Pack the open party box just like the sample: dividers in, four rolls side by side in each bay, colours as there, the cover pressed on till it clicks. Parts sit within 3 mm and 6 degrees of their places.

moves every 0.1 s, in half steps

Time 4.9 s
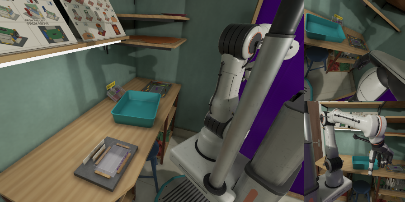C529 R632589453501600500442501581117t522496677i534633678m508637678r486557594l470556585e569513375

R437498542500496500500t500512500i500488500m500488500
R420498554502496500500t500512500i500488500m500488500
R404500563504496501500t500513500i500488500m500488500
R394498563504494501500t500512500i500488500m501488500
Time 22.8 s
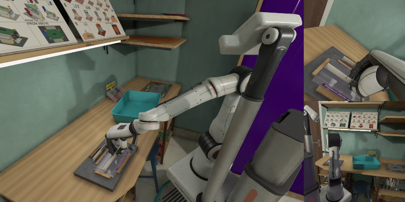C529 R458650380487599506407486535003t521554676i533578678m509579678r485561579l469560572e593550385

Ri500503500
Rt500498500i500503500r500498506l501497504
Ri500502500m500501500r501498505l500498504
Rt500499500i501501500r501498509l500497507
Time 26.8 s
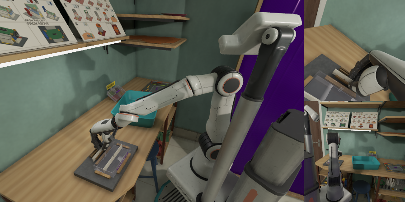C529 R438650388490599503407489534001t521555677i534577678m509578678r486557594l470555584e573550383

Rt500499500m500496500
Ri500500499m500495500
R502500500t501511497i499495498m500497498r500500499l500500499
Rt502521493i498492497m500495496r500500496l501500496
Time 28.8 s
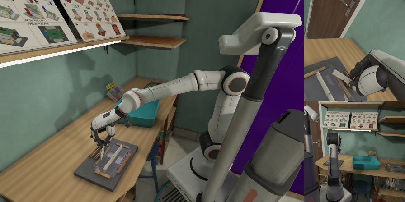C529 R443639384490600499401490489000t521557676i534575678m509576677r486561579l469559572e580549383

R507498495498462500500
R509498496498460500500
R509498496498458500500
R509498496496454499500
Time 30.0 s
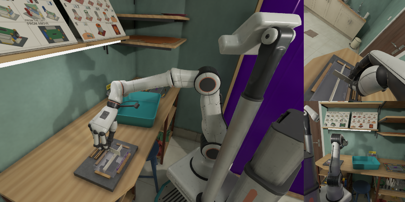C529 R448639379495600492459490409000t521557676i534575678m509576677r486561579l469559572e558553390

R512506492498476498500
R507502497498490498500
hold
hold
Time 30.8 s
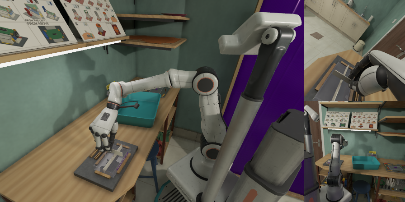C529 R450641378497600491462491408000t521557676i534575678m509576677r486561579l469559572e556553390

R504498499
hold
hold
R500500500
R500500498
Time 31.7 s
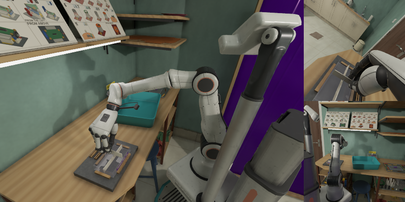C529 R450642377497600491462491408000t521557676i534575678m509576677r486561579l469559572e556553390

R504502499
R506500499
R502498500
R498498502
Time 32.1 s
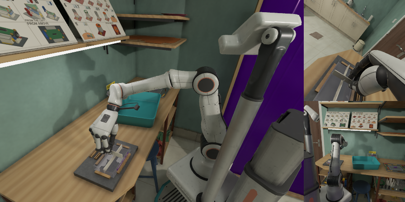C529 R450642377497600491461490408000t521557676i534575678m509576677r486561579l469559572e556553390

R498500502
R498500502
R500498500
R504498499
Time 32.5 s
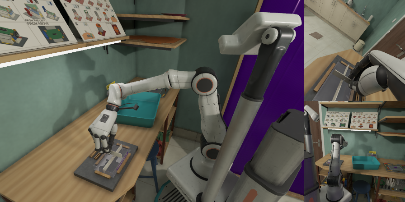C529 R449642377497600491461491408000t521557676i534574678m509576677r486561579l469559572e555554390

R507500497
hold
hold
R500498500
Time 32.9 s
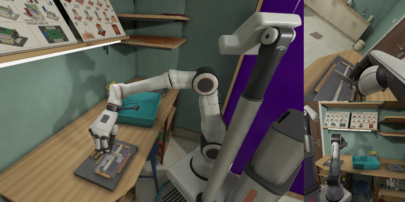C529 R450643377497600491462491408000t521557676i534575678m509576677r486561579l469559572e556553390

hold
R502500500
hold
hold
hold
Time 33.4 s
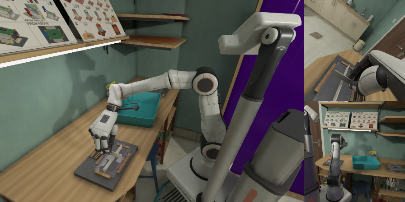C529 R450643377497600491462491408000t521557676i534575678m509576677r486561579l469559572e556554390

R500496500
R500498498500496500500
R500500498500494500500
R502500500500498500500
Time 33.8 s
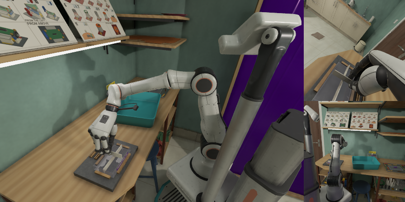C529 R450643377497600491464491407000t521557676i534575678m509576677r486561579l469559572e555554390

R502498500500504500500
R504498501500508500500
R504500501500508500500
R502500500500502500500
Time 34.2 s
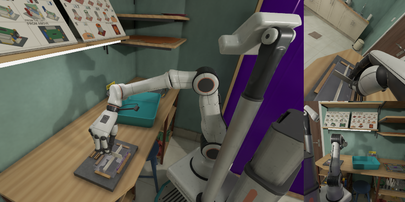C529 R450643377497600491459491409000t521557676i534575678m509576677r486561579l469559572e556553390

R500500500500494500500
R500500498502492500500
R500500498500494500500
R502498498500498500500
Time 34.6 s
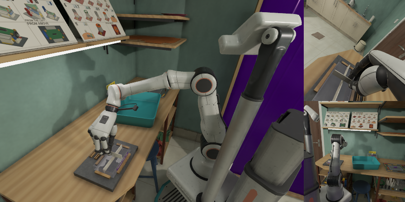C529 R450643376498600491464491407000t521557676i534575678m509576677r486561579l469559572e554554390

R502500500500504500500
R504500501500508502500
R504500503500508502500
R502498502500502500500
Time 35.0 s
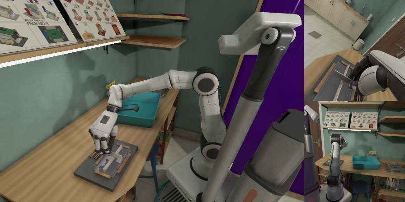C529 R450644377497600491460491409000t521557676i534574678m509576677r486561579l469559572e556553390

R500500498500496500500
R500500498500492500500
R502500498500492500500
R502500500500498500500
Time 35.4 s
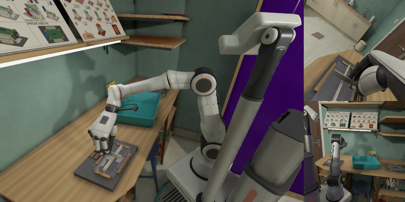C529 R450644376498600491464491407000t521557676i534575678m509575677r486561579l469559572e554554390

R504500501500504500500
R504500503
hold
R502500500
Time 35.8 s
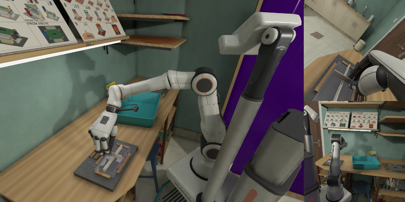C529 R450644377498600491462491408000t521557676i534575678m509576677r486561579l469559572e555554390

R502500500
R502500500
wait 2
R502502500
R502506500
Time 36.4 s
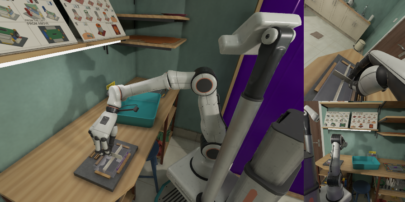C529 R450645376497600491462491408000t521557676i534575678m509576677r486561579l469559572e555554390

R500504500
R500500500
hold
R504500501
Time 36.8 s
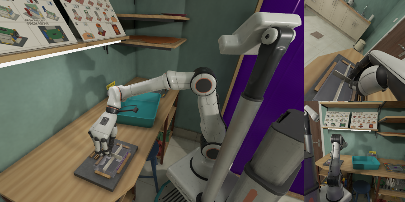C529 R449646376498600491462491408000t521557676i534575678m509576677r486561579l469559572e554554390

R506500501
R505498503
R502498500
hold
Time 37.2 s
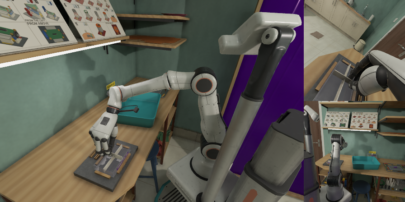C529 R450646377497600491462491408000t521557676i534575678m509576677r486561579l469559572e555554390

R498500498
hold
R502502500
R504504501
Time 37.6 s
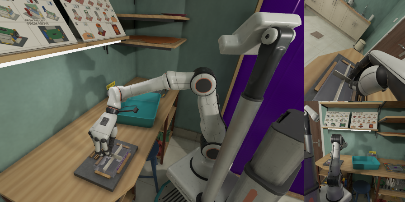C529 R449646376498600491462491408000t521557676i534575678m509576677r486561579l469559572e554554390

hold
hold
hold
R502504500
R502510500
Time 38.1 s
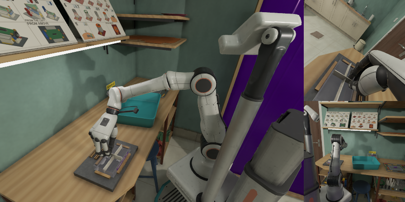C529 R450647377497600491462491408000t521557676i534575678m509576677r486561579l469559572e554554390

R502512500
R502510500t503519493i498492497m499493497
Rt501506498i499497499m500498499
Rt500499500i500501500m500501500
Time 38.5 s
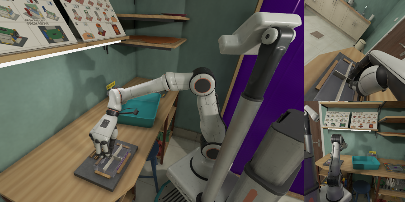C529 R450649376498600491462491408000t521557676i534575678m509576677r486561579l469559572e553554390

Rt500499500i500501500m500501500
Rt500498500i500502500m500502500
Rt500498500i500502500m500502500
Rt500496500i500507500m500504500r500499502l500499502
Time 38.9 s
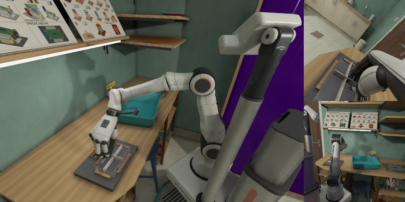C529 R450650377498600491462491408002t521554677i534577678m509578677r486561579l469559572e553554390

Ri500505500
Rr500497508l500499506
Rr500498506l502496506
Rl501498507
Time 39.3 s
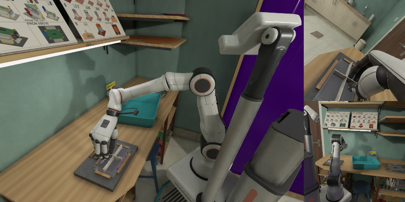C529 R450650377498600491462491408009t521551677i534582678m509582677r486558586l469557578e553554390

Rr500500503l501499506
Rr500500503l500501504
Rr500500503l501500503
Rr500500503
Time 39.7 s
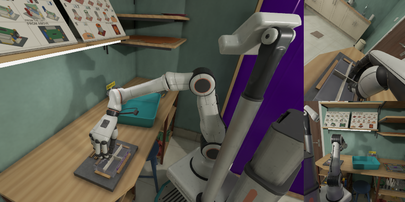C529 R450650377498600491462491408010t521551677i534582678m509582677r486558591l470555584e553554390

R502496500r500500503
R502488500
R502478500r500499502
R502472500
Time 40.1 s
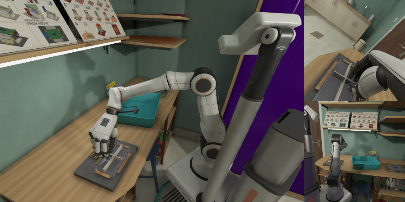C529 R450647377497600491462491408010t521551677i534582678m509582677r486557594l470555585e554554390

R502468500
R502462500500504500500
R502458500500508500500
R504454499500516500500
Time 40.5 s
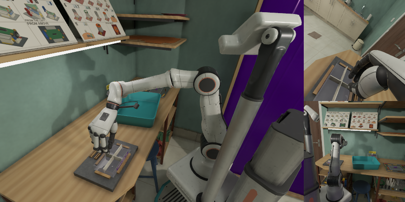C529 R450639377497600491458491410010t521551677i534582678m509582677r486557594l470555585e557553389

R504454499500526500500
R502460500500536500500
R502470500500538500500
R502484498500524502500
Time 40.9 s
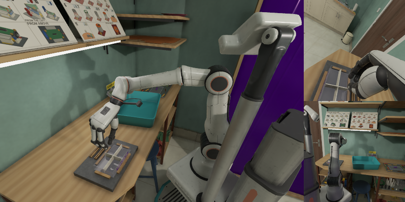C529 R450631377495600492437491423010t521551677i534582678m509582677r486557594l470555585e567551387

hold
R502498500
hold
hold
Rt500493502i500510503m499496497
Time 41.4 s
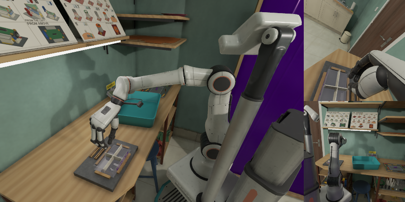C529 R450631376494600492436490424010t521551677i534582678m509582677r486557594l470555585e569550386

Rt500473504i499531505m498483479
Rt500451502i494549501m499476452
Rt500447497i489550495m501488442
Rt501462495i491533494m502500455
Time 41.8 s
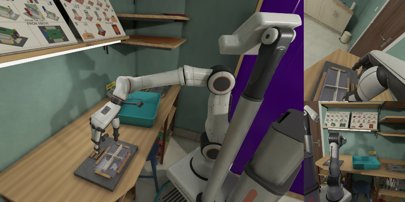C529 R450631376494600492436490424071t521503679i528634681m508558627r486557594l470555585e569550386

Rt501481496i494515496m501504479
Rt500493498
hold
hold
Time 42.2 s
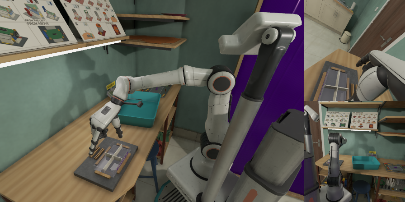C529 R450631376494600492436490424099t521484675i522648676m509562606r486557594l470555585e569550386

hold
hold
R503488507500502500500t500509502i499488502
R501478516502504498500t500515502i499483502
R499472536502506498500t500515501i500484501
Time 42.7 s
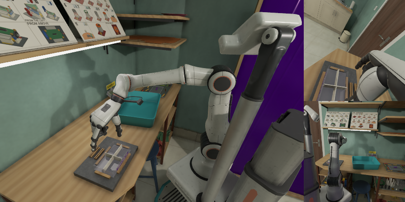C529 R450628379495600493434492425080t522496677i521633678m509562606r486557594l470555585e569550386

R499478557502510498500t500510500i500488500
R498488581502516498500t500509499i500488500
R495498597503522496500t500510500i500488500
R494504613505526495500t500511500i500488498
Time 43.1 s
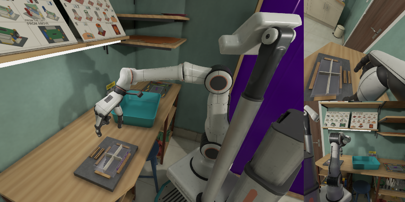C529 R449626398496600495425494435059t522509677i521618678m509562606r486557594l470555585e568550388

R494506621505528493500t500511500i500488490
R493506627505532493500t500509499i501488482
R493508627507532493500t500509494i502489482
R493508627507532493500t500509488i502490490
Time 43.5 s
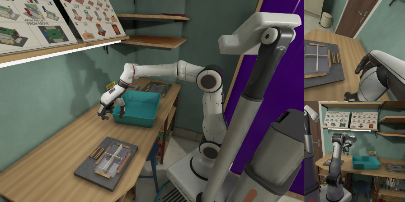C529 R447628426501600498411500454037t522523673i523600658m509562606r486557594l470555585e563552394

R495506627507534493500t501509484i502491497
R495506627507534493500t500504489i501497499
R493506629505534493500t501507490i500497500
R492508631505534493500t502511494i500499500
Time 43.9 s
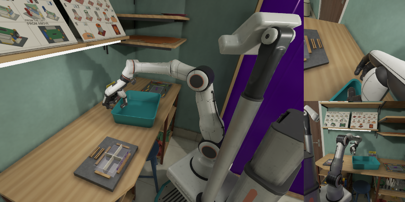C529 R446629454507600499403507478024t523533657i524594657m509562606r486557594l470555585e556556403

R493508629505534493500t500502502i500496499m500500499r500500499l500500499
R493506627505532493500t500497500i500499500r499500500l500501500
R493506629503530495500t500499498l500500501
R495506617503526495500m500500501l500500501
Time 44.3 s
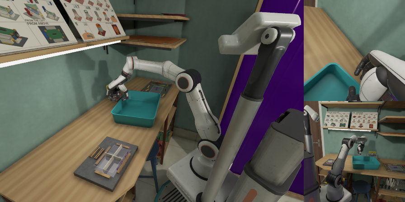C529 R445631482513599497401513502021t523535655i524593657m509562605r485557594l470556585e546564416

R495506607505524495500t501504499
R495506585505518497500t501505500
R497510567502514498500
R497514544502508498500
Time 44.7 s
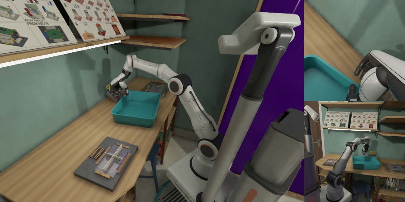C529 R444633499515599496402516515016t524540655i524593657m509561606r485557594l469556585e539574427

R499516526502504500500
R500510510504502501500
Rl501500499
hold
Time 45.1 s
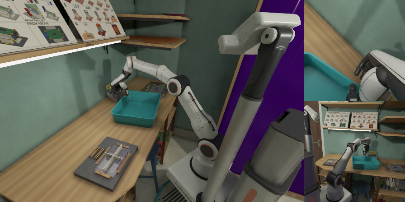C529 R444636502515599497403516516016t524540655i524593657m509561606r485557594l470556585e538576429

R502496500500500500500
hold
hold
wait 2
R503498496
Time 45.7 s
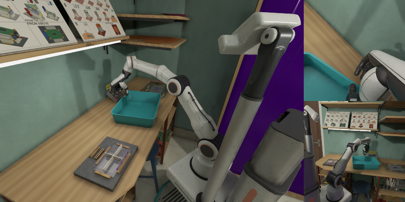C529 R444635502516599497403516516015t524540655i524593657m509561606r485557594l470556585e538576429

hold
hold
hold
R503506495
R504518493
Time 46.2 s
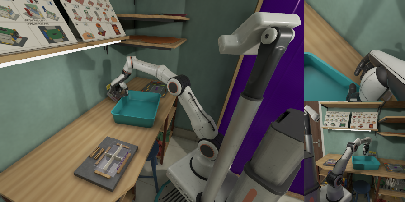C529 R444636501516599497403516516016t524540655i524593657m509561606r485557594l470556585e539576428

R503540495
R503556496
R502544498
R502518500
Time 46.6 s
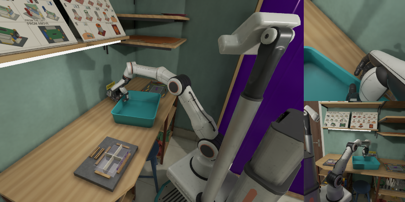C529 R444646501516599497403516516016t524540655i524593657m509561606r485557594l470556585e539575428

R502502498
R502500498
hold
Rt500502500i500497500
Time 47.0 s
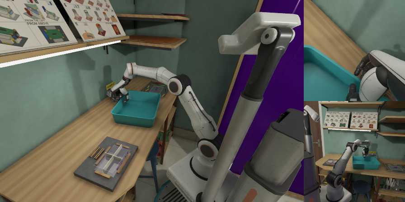C529 R444647500516599497403516516015t524540655i524593657m509561606r485557594l470556585e539575428

Rt500505500i501495500
Ri501494500
Ri501494500
Rt500502500i500494500
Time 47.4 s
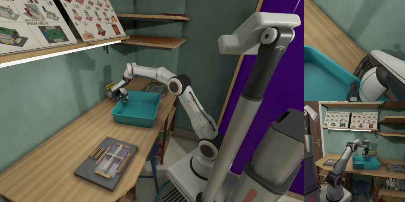C529 R444647500516599497403516516007t524545655i525586657m509561606r485557594l470556585e539575428

Rt500502500i500494500
Rt500503500i501494500
Rt500504500i501494500
Rt500504500i501494500
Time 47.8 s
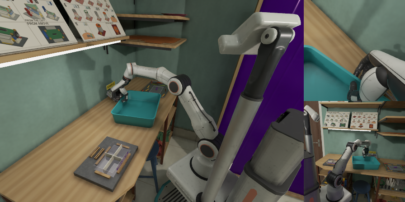C529 R444647500516599497403516516000t524549655i526579657m509561606r485557594l470556585e539575428

Rt500504499i500494499
Rt500504499
Rt500504500
Rt500504500i500499499
Rt500502499i500497498m500500499
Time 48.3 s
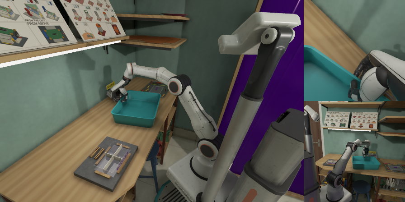C529 R444647500516599497403516516000t524554655i526576657m509561606r485557594l470556585e539575428

Rt501506496i502491495m500500496r500501497l500500497
R502498500t502512493i503486492m500499495r501500496l501500496
Rt502513493i503486492m500500495r500500496l501501496
Rt501514493i502486492m500500495r500500496l501501496
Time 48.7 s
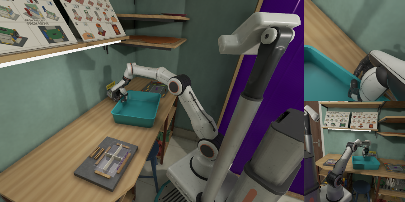C529 R444647501515599497403516516000t525554654i527574656m509561600r486557589l470556580e539575428

Rm500500495r500500496l501501496
Rm500500496r500501496
R502494498m500500496r500501496l500501497
R502496498500500500500m500500496r500501496l500501497
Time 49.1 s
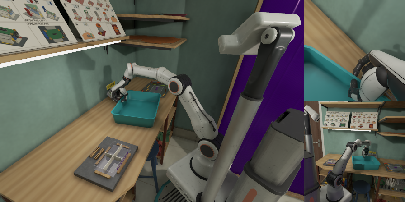C529 R444647501515599497403515516000t525554654i529573657m509561594r486557584l470558576e539574428

hold
Rt501514493m500501497r499501497l500501497
hold
R505494493500496500500m500502498r500502498l500501498
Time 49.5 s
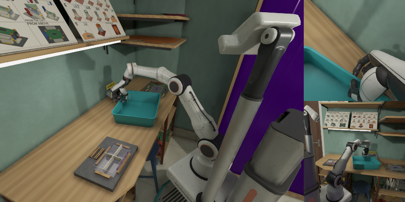C529 R444647500515599497403515516000t526554654i529573657m509562590r486558581l469559573e539574427

R509494484500492500500
R511494474498488500500
R513498464498484498500r499502499
R516496460500482498500
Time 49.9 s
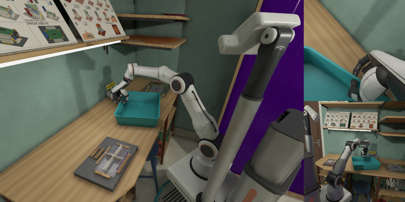C529 R446647494515599499401515507000t526554654i529573657m509564589r486561579l469559572e541571425

R517496456498480500500
R518496453498476500500
R521498447498474500500
R521496443498474500500
